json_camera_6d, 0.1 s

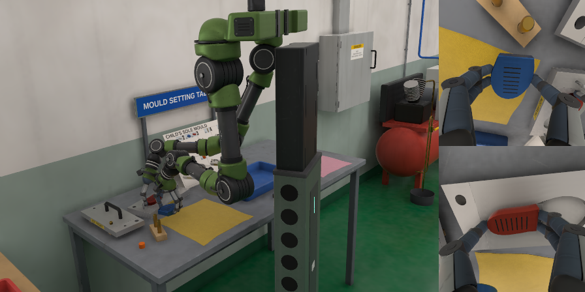R -308 243 1920, 3 95 31, 51 -28 81, 78, tips 0 -48 145, 12 48 146, -12 48 147. L -213 258 1744, 6 95 30, -86 -11 50, 61, tips 0 39 145, 12 -38 147, -12 -40 147. Base. Camera 833, -5 -95 -30
{"right": {"position": [-0.308, 0.243, 1.920], "rotation": [-0.858, -0.138, 0.495, 0.513, -0.284, 0.810], "gripper": 0.078, "thumb": [0.000, -0.048, 0.145], "index": [0.012, 0.048, 0.146], "middle": [-0.012, 0.048, 0.147]}, "left": {"position": [-0.213, 0.258, 1.744], "rotation": [-0.505, 0.285, -0.815, -0.861, -0.106, 0.497], "gripper": 0.061, "thumb": [0.000, 0.039, 0.145], "index": [0.012, -0.038, 0.147], "middle": [-0.012, -0.040, 0.147]}, "base": [0.000, 0.000, 0.000]}

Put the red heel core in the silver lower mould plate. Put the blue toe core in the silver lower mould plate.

{"right": {"position": [-0.308, 0.244, 1.921], "rotation": [-0.857, -0.136, 0.496, 0.514, -0.284, 0.810], "gripper": 0.083, "thumb": [0.000, -0.051, 0.145], "index": [0.012, 0.051, 0.146], "middle": [-0.012, 0.051, 0.147]}, "left": {"position": [-0.213, 0.258, 1.743], "rotation": [-0.505, 0.285, -0.815, -0.861, -0.105, 0.497], "gripper": 0.046, "thumb": [0.000, 0.022, 0.142], "index": [0.012, -0.025, 0.144], "middle": [-0.012, -0.025, 0.145]}, "base": [0.000, 0.000, 0.000]}
